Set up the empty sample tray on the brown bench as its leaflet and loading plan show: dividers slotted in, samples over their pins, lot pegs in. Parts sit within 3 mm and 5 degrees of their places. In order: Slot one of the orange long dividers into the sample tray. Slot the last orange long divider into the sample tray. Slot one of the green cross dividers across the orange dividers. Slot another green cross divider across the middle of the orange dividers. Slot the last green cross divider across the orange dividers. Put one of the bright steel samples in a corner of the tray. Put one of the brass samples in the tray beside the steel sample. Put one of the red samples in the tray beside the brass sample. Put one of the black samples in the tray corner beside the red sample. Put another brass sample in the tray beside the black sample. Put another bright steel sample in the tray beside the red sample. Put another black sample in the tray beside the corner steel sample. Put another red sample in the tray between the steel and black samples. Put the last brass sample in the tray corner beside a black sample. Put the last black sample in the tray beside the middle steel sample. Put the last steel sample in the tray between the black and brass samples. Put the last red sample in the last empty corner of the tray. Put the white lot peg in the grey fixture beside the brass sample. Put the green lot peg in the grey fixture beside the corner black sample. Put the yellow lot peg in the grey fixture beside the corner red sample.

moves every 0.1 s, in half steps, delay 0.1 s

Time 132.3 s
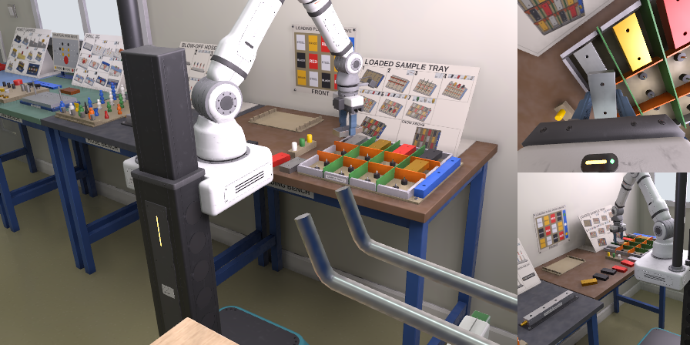C523 R565647666499600501546501411042e514513639

R558496409498462498500
R560498408498462500500
R562498410500464500500
R559502413500474500500
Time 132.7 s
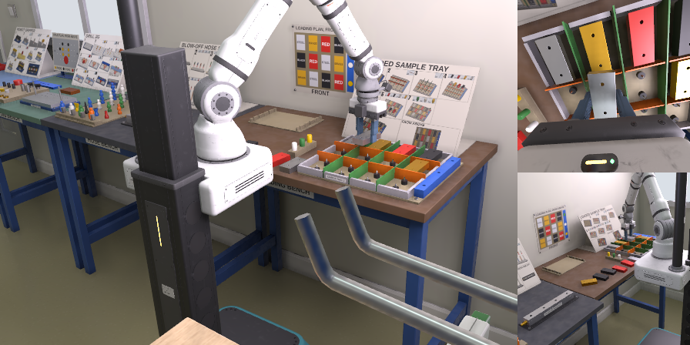C523 R577647646499600501569501428042e521514628

R555506417500484498500
R544514434498490498500
R532520455
R518520476
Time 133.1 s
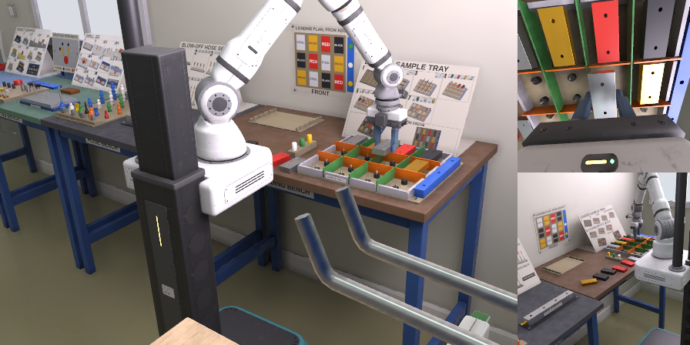C523 R587650630500600501578501437042e527518620

R507518491
R502510498
R500502502
hold
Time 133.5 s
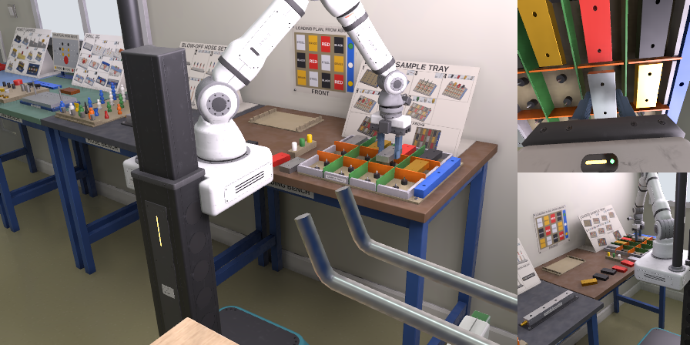C523 R589654628500600500577500437042e531521619

hold
hold
R500506500502500500500
R500514502
R500520502
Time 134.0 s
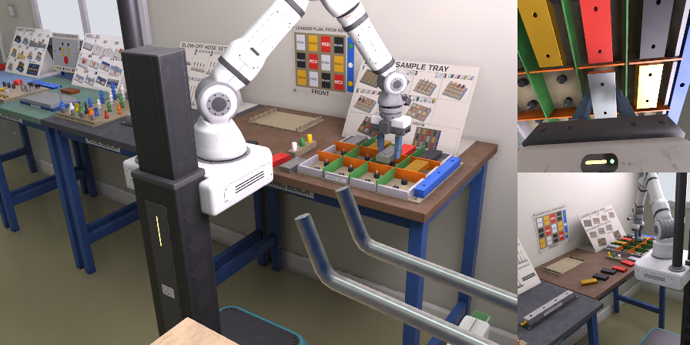C523 R589654628500600500577500437042e532521619

R500518502
R500518500
R500516498
R500512500
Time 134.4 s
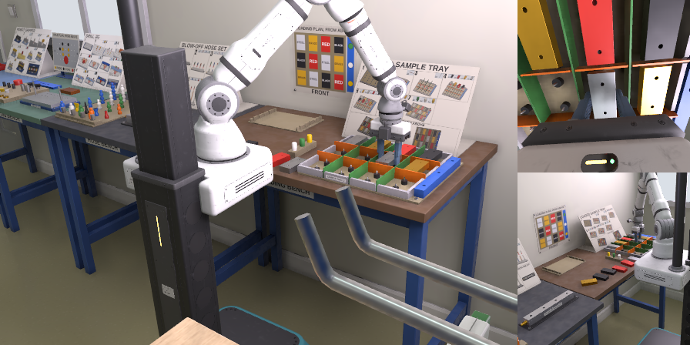C523 R589659628500600501577501437042e534524619

hold
hold
R500496500
hold
hold
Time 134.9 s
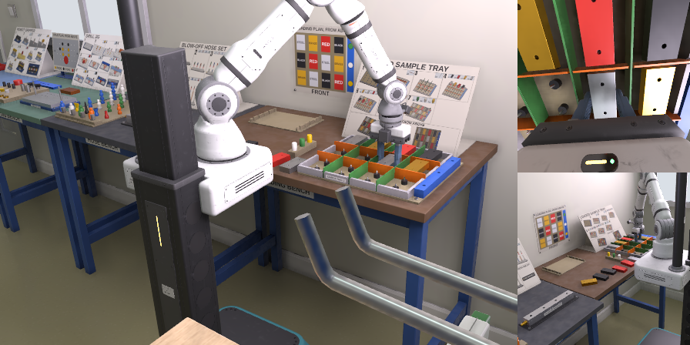C523 R589661628500600501577501437042e535525619

hold
R500500500500500500514
R500500500500500500512
hold
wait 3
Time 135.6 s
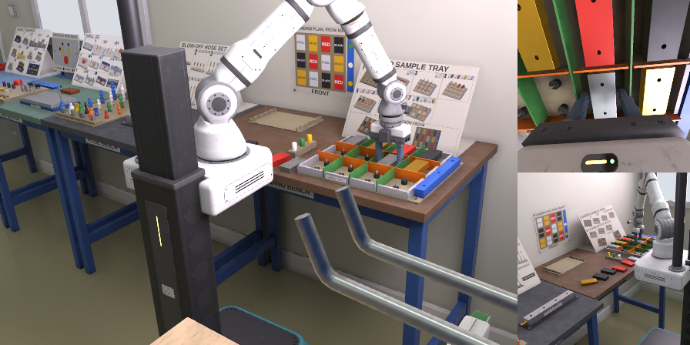C523 R589661628500600501577501437056e535525619

R498492500
R498478500
R492456505
R479436516
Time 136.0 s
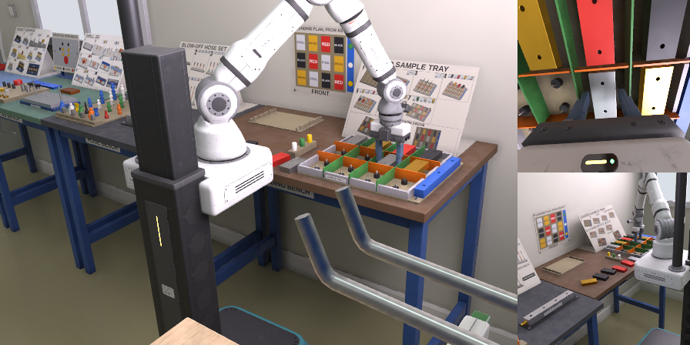C523 R589659628500600501577501437054e534524619

R459428532
R436444548500498500500
R421466561
R416486568500496502500
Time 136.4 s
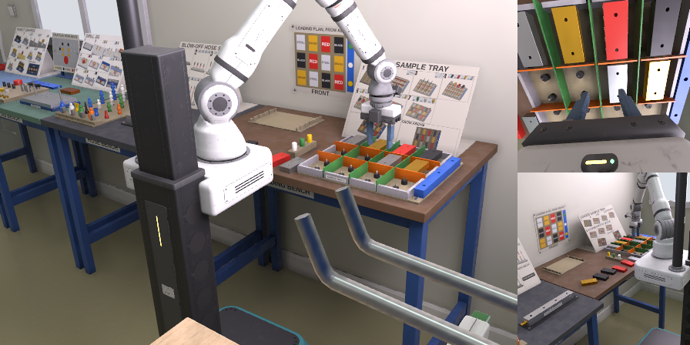C523 R583647633500600501577500437054e522514621

R414494570
R412498570500496502500
R412500568
R412500568500496500500
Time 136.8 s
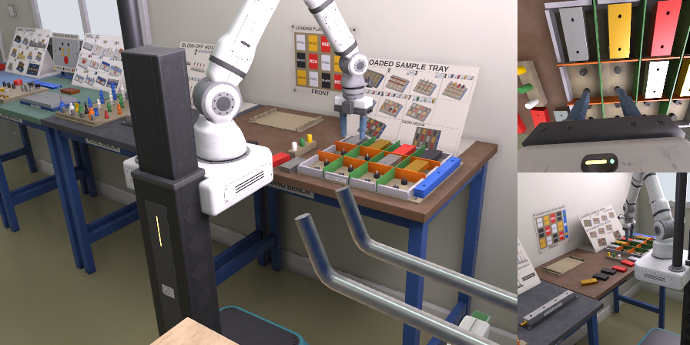C523 R562643650500600501579500439054e511508628

R414500570
R412500570502496502500
R412502570502496502500
R414500568
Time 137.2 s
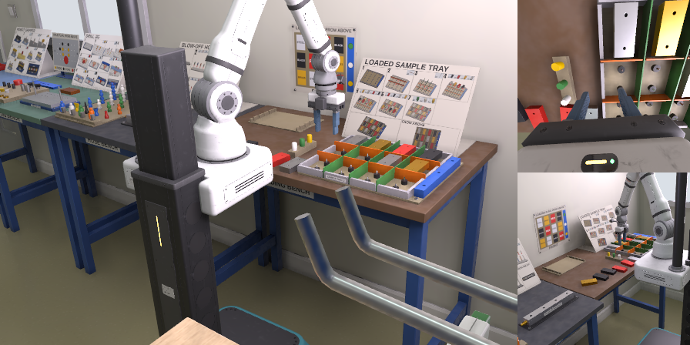C523 R543643665500600500581500441054e502505635

R414500570500498500500
R412500570500496502500
R412500570500496502500
R414500570502496502500
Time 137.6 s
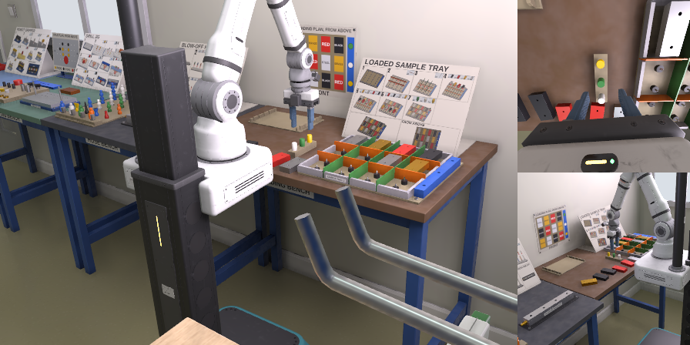C523 R524643680500600500582500443054e492504643

R414502572502496502500
R414504572
R416508570500498502500
R421518565
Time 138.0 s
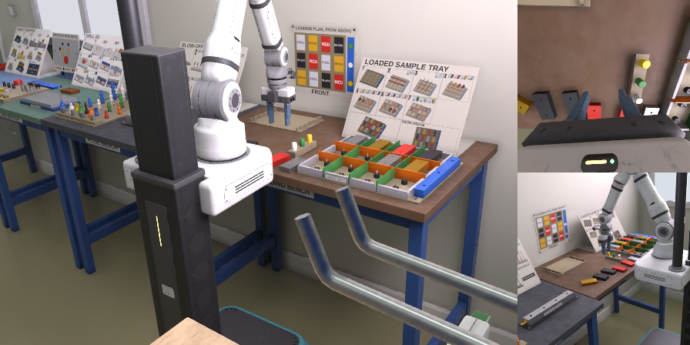C523 R506644695500600500584500445054e484505650

R432528554500498500500
R453536538
R474538522
R491530511502500502500
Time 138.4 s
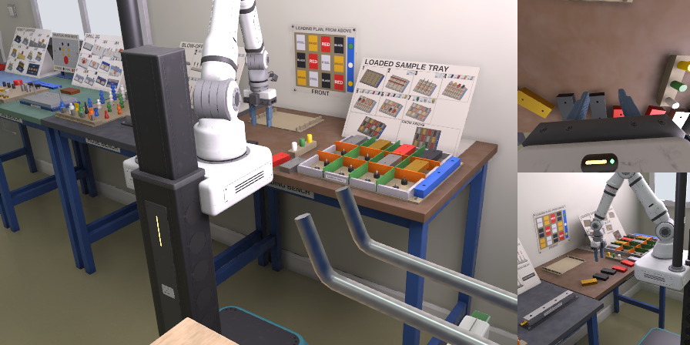C523 R491649707501600499584499446054e478509660

R498520504
R500510500
R500504500
hold
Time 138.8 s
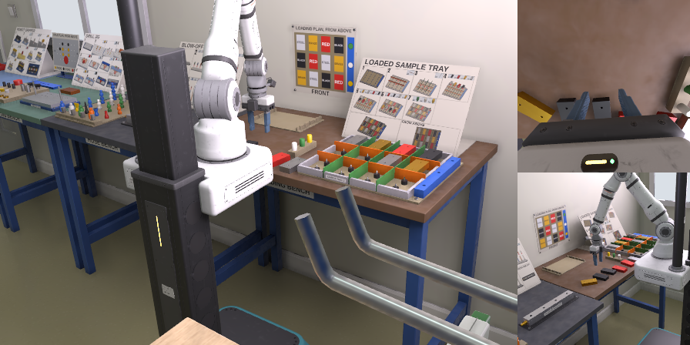C523 R490654708500600500584500446054e478512665

hold
hold
B494500500
B481500500
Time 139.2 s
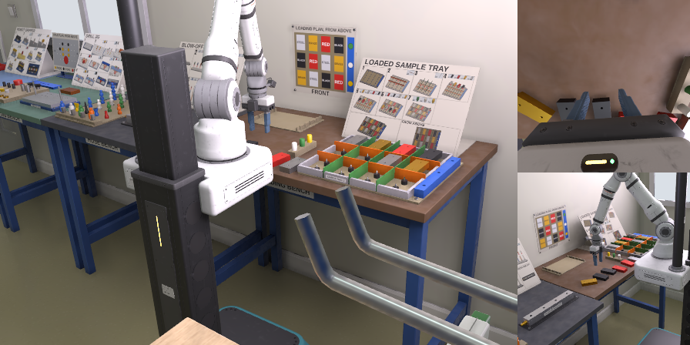C523 R490654708500600500584500446054e478513665

B469500500
B464500500
B465500499
B473500499
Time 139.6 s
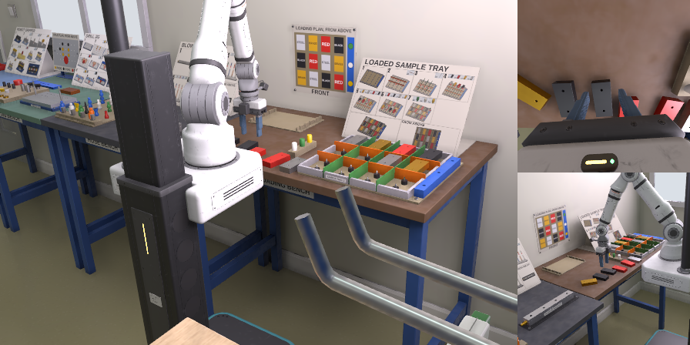C523 R483654699500600500584500446054e471512656

B486500499
hold
hold
hold
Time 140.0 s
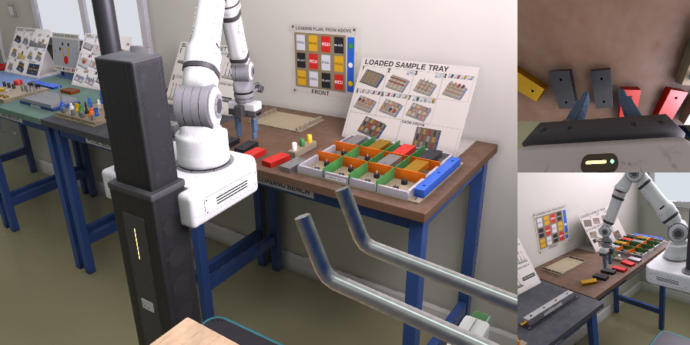C523 R479654693500600500584500446054e467512650

hold
hold
hold
hold
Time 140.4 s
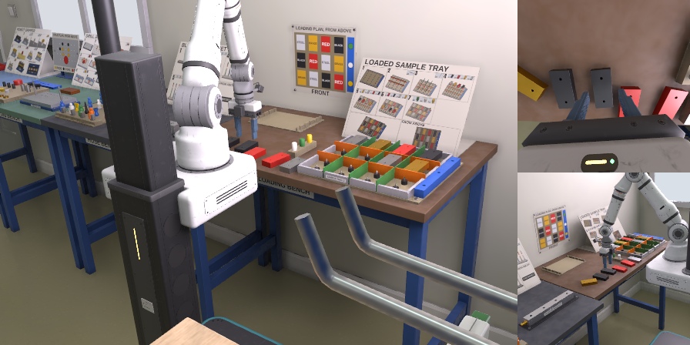C523 R479654693500600500584500446054e467512650

R494512501 B500500500
R492528501
R492538501500498500500
R496540500
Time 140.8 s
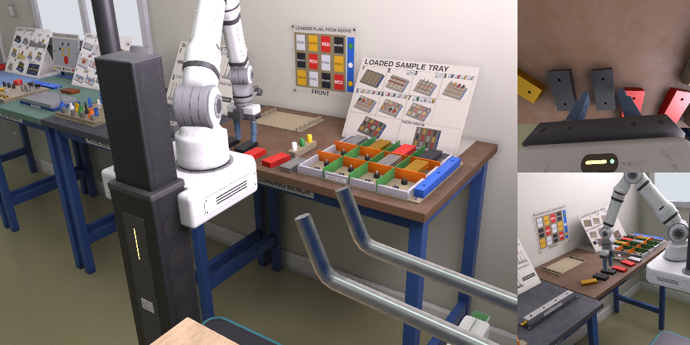C523 R478658693500600500584500446054e467514652

R498534500
R500524500
R500514500
R500506500
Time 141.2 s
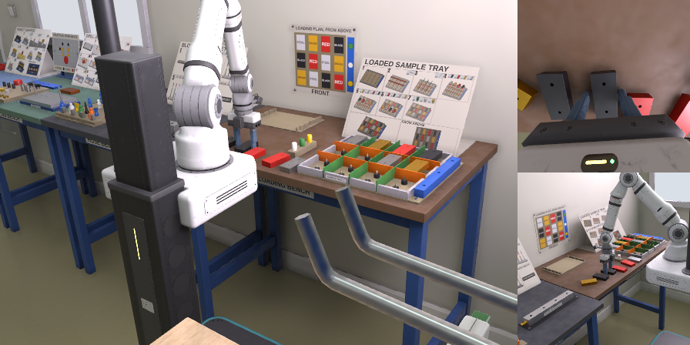C523 R477664693500600500585500447054e468519658

hold
hold
R500500498500500500460
R500500500500500500460
R500500500500500500460
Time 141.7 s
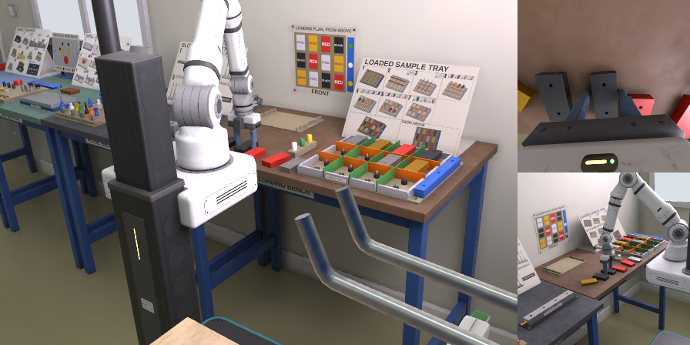C523 R477665693500600500585500447051e468519658

R500500500500500500460
R500496500500500500490
R502482500500500500490
R504462498500500500490
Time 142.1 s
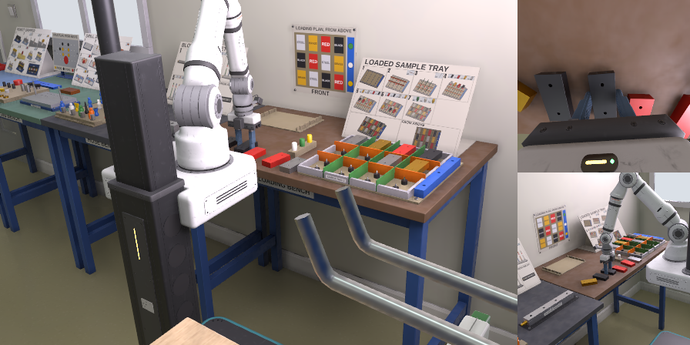C523 R477665693500600500585500447042e468519658

R517438490
R534420481500502500500
R560428471500504500500
R577446463500504500500
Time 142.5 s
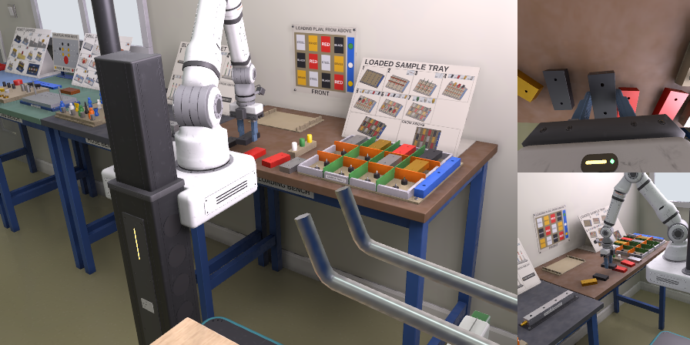C523 R481654691500600500585500447042e468512649

R589468460500506500500
R595484458500506498500
R596494455500504498500
R598496455500504498500
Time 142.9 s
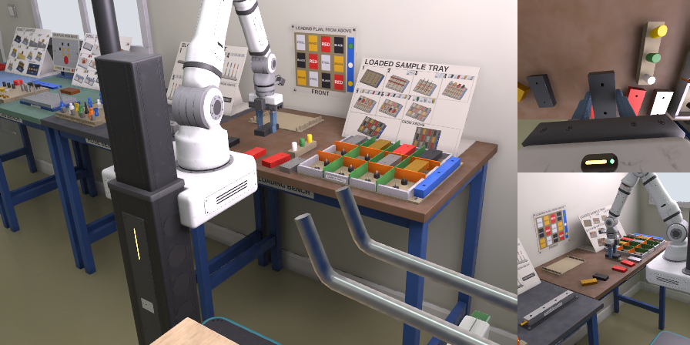C523 R499646683500600501582501443042e476508639

R598496453500506500500
R596496455498506500500
R596498455498504498500
R596498455500504498500
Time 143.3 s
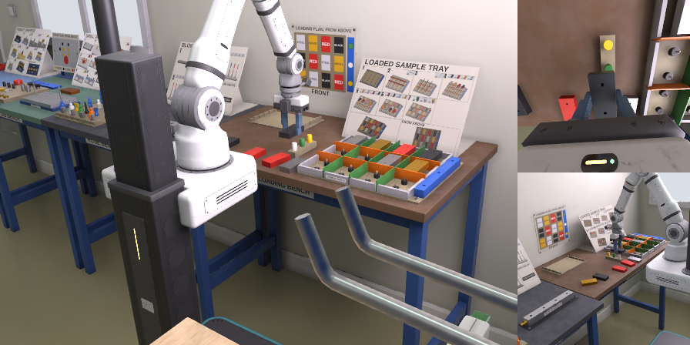C523 R518646674499600501580501441042e487509633

R596498455500506498500
R596500455500506498500
R591504460
R581510463500502500500
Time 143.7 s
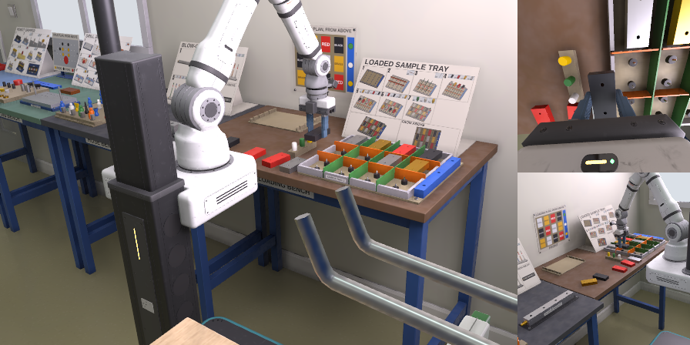C523 R541647663500600500578500437042e497512629

R560514473
R539520483
R519520492
R508514497
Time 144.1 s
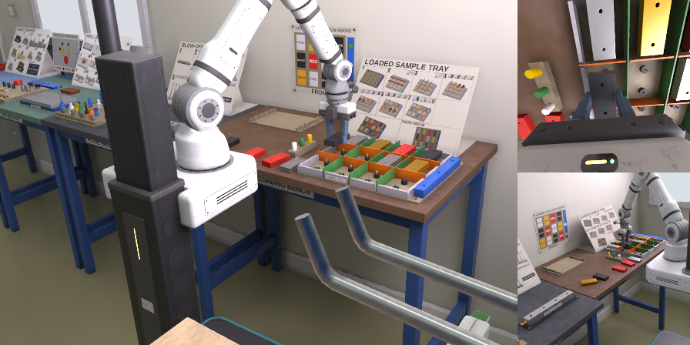C523 R554650657500600500577501437042e506516627

R500506500
R498502500
hold
hold
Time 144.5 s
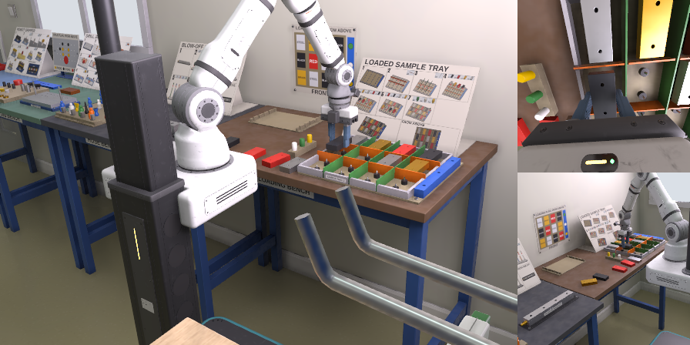C523 R555653657500600500577500437042e508518627

hold
R500504500
R502514500
R502520500
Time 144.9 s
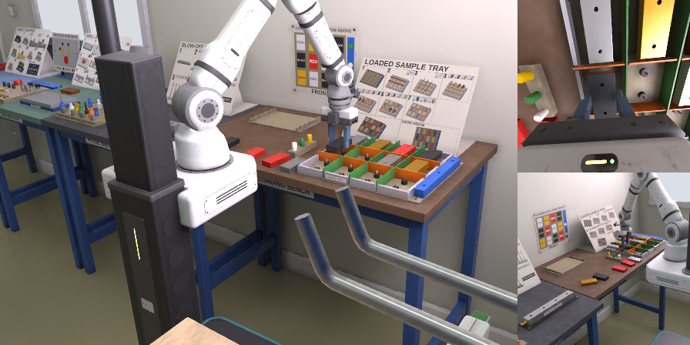C523 R555654657500600500577500437042e508518628

R500520500
R498518498
R498516500
R500510500
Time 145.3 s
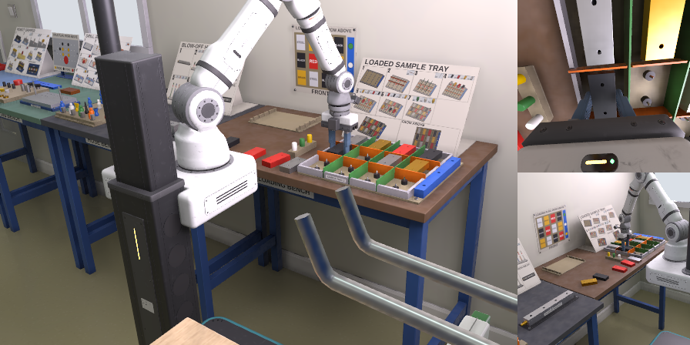C523 R555659657500600500577500437042e511521629

R500502500500500502500
R500500498
R500500498500500500500
hold
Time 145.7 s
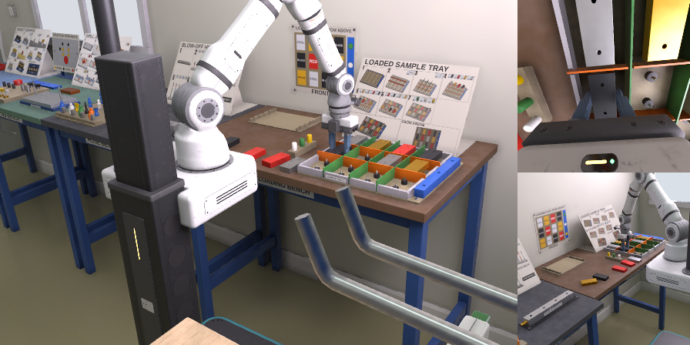C523 R555660657499600501577501437042e512522630

hold
R500496500
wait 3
R500500500500500500514
R500500500500500500512
hold
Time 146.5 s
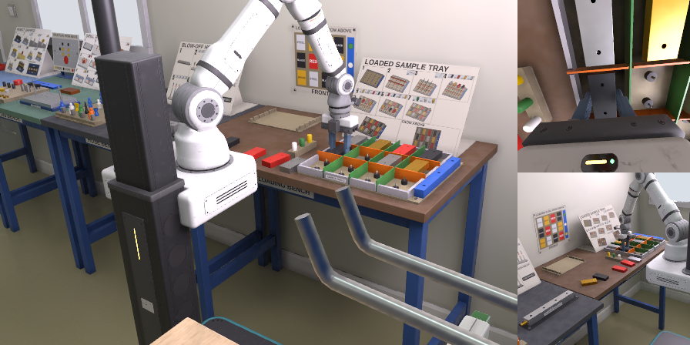C523 R555660657500600501577501436042e512522630

hold
hold
hold
R500492500
R498476498
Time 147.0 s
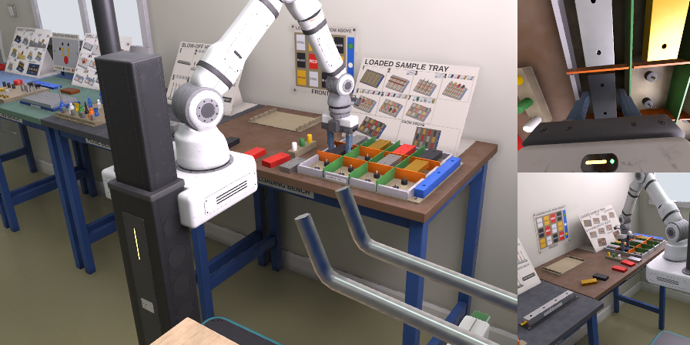C523 R555661657500600501577501437054e512522630

R486460501
R459450510
R429450518
R406466522
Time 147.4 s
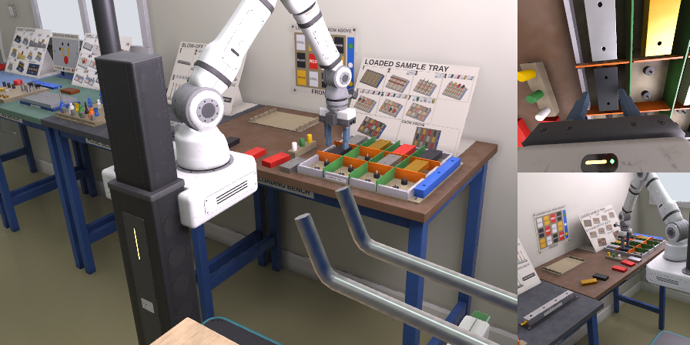C523 R551653658500600501577501437054e506517628

R394484523
R392496525
R390500526500498500500
R390500526
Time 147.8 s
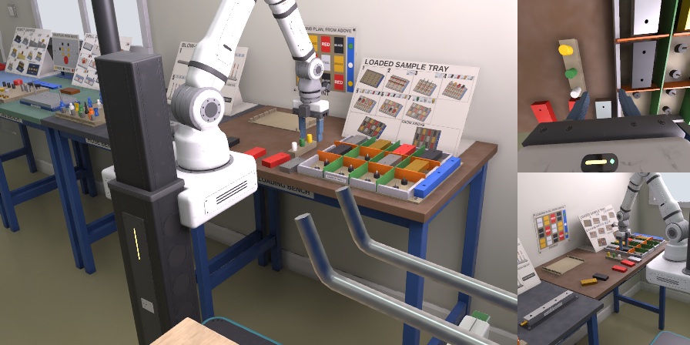C523 R533648662500600501577500437054e492510629

R390500526
R390500528
R392502527
R396506525
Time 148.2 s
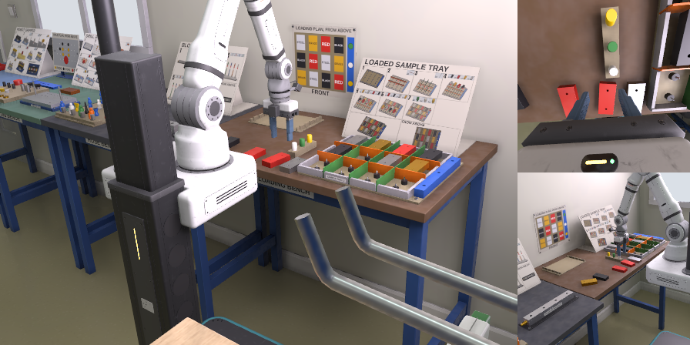C523 R506648669501600500578500437054e480506633

R408510522
R429514518
R453518512
R477520508
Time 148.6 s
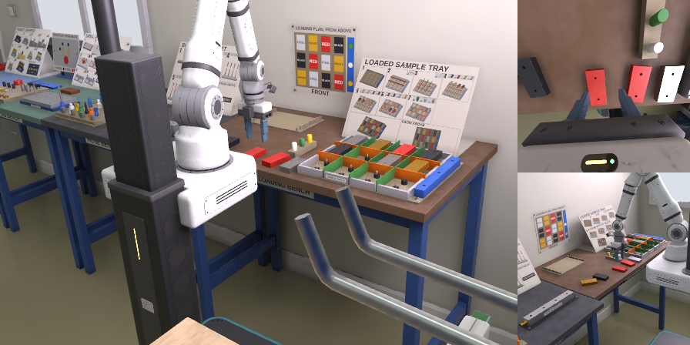C523 R486650674501600500578499437054e471506638

R492518503
R500512500
hold
hold
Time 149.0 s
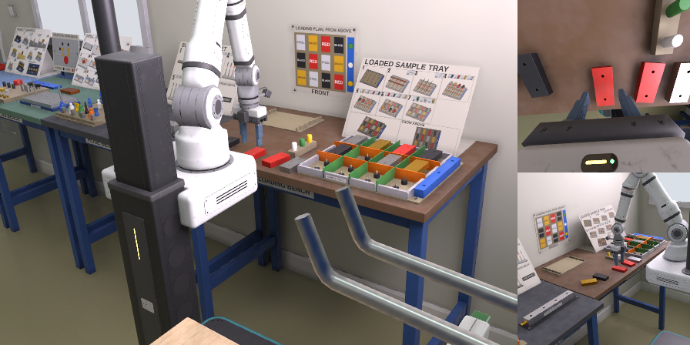C523 R483654675500600500578500437054e470508641

hold
R500514502
R500530502498498500500
R502540502
